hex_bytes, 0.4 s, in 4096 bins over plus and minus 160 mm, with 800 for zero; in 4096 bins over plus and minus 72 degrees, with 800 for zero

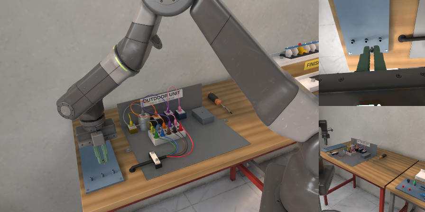R -223 473 597, 0 100 0, 93 0 37, 8. Base. Camera 1333, -4 46 89, 100 10 0

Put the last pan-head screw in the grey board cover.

7E0D98699800800800FFF800800800
